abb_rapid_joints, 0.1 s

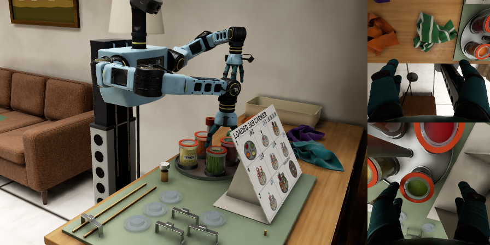R joints 93 22 -99 84 94 -83 41, 503 -56 143, 0 0 -100, 94 35 0, 112, tips 19 -64 132, 19 65 131, -19 65 131, -19 -65 131. L joints 165 75 -143 121 114 -99 130, 363 325 309, 0 0 -100, 0 -100 0, 112, tips 19 66 131, 19 -66 131, -19 -66 131, -19 66 131. Torso joints 702. Base. Camera 973 -1160 611, -48 82 -31, 86 52 3
T_ROB_R: MoveAbsJ [93.2,21.6,-98.8,84.1,93.8,-82.8,41.4], vmax, fine, tool0;
T_ROB_R: g_MoveTo 111.7;
T_ROB_R: Set_thumb [18.6,-64.4,131.7];
T_ROB_R: Set_index [18.6,65.0,131.4];
T_ROB_R: Set_middle [-18.6,64.6,131.5];
T_ROB_R: Set_ring [-18.6,-64.6,131.4];
T_ROB_L: MoveAbsJ [164.6,74.7,-143.2,121.2,113.7,-99.3,130.0], vmax, fine, tool0;
T_ROB_L: g_MoveTo 111.7;
T_ROB_L: Set_thumb [18.6,66.1,131.0];
T_ROB_L: Set_index [18.6,-66.1,131.0];
T_ROB_L: Set_middle [-18.6,-66.1,131.0];
T_ROB_L: Set_ring [-18.6,66.1,131.0];
Set_torso [702.5];
Set_base [0.0,0.0,0.0];

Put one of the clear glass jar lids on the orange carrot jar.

T_ROB_R: MoveAbsJ [94.4,25.1,-98.4,86.8,94.5,-83.9,41.0], vmax, fine, tool0;
T_ROB_R: g_MoveTo 91.8;
T_ROB_R: Set_thumb [18.6,-53.6,131.5];
T_ROB_R: Set_index [18.6,54.2,131.2];
T_ROB_R: Set_middle [-18.6,53.6,131.3];
T_ROB_R: Set_ring [-18.6,-53.8,131.2];
T_ROB_L: MoveAbsJ [164.5,74.9,-143.4,121.5,113.4,-99.1,130.1], vmax, fine, tool0;
Set_torso [704.8];
Set_base [0.0,-0.1,0.0];
